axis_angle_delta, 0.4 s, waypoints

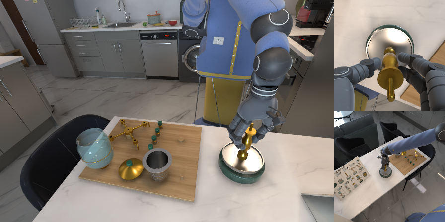R 803 169 918, 0 0 -100, 58 -82 0, 31, tips 0 -28 176, 15 26 178, -15 26 178. Base. Camera 1258 102 1343, -72 -36 -59, -40 92 -7

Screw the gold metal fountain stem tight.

position: -0.2 -0.1 0.0; rotation: 0.00 0.00 1.00 43.4; gripper: 3.1; thumb: 0.0 0.0 0.0; index: 0.0 -0.1 0.0; middle: 0.0 0.0 0.0
base: 0.0 0.0 0.0
